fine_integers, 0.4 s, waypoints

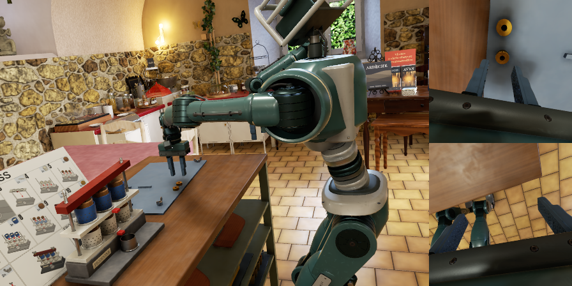R 349 -330 982, 0 0 -100, 0 -100 0, 110. L 569 -4 917, -1 0 -100, 99 13 -1, 36. Base. Camera -175 1058 1341, 46 -85 -25, -89 -44 -13
34928,-32962,98197,-31410,-15,0,11000,56915,-434,91747,-20771,-23557,102,3640,0,0,0

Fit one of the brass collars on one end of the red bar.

34937,-32951,98200,-31412,-15,3,11000,57003,129,88184,-20779,-23571,105,3640,2,-4,-1
